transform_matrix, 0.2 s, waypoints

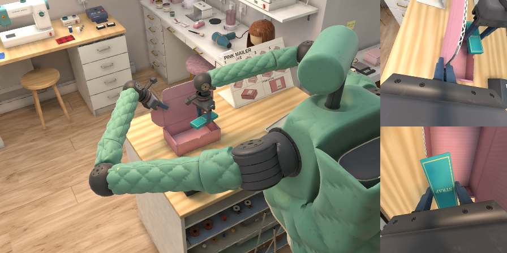R 735 49 135, 0 -1 -100, 97 22 0, 53. L 848 199 195, -1 -71 -70, -100 1 0, 2. Base. Camera -520 751 1251, 70 -35 -63, -48 -88 -4
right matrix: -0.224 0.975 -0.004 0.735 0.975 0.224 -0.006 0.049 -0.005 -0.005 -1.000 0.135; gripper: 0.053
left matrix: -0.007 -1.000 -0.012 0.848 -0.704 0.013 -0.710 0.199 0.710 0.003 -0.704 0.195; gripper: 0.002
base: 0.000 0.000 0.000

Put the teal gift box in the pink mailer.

right matrix: -0.069 0.998 0.003 0.762 0.998 0.069 -0.005 0.105 -0.005 0.003 -1.000 0.096; gripper: 0.043
left matrix: -0.004 -1.000 -0.014 0.848 -0.710 0.013 -0.704 0.198 0.705 0.007 -0.710 0.194; gripper: 0.000
